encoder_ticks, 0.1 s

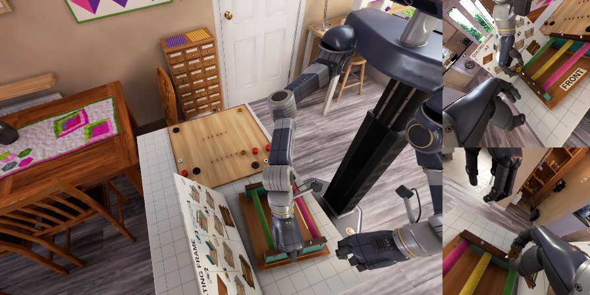R joints -26 83 -75 30 91 -59 -30, 518 274 1006, -1 -1 -100, 17 99 -1, 18, tips 14 30 124, 23 64 125, 6 63 125, -10 43 56, -22 42 51. L joints 84 46 -47 116 66 -103 -16, 383 362 1051, 0 0 -100, -94 34 0, 32, tips 15 -23 124, 23 -70 125, 6 -70 125, -10 -40 66, -22 -39 60. Torso joints 628. Base. Camera 710 421 1715, -14 -64 -76, -94 33 -10
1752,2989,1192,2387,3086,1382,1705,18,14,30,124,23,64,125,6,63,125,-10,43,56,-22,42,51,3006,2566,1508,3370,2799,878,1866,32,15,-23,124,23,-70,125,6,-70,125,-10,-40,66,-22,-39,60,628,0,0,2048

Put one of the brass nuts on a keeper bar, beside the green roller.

1751,2976,1193,2386,3080,1395,1700,3,16,43,120,22,54,122,6,57,123,-10,43,56,-21,42,51,3007,2566,1508,3369,2799,879,1865,32,15,-23,124,23,-70,125,6,-70,125,-10,-40,66,-21,-39,60,629,0,0,2048
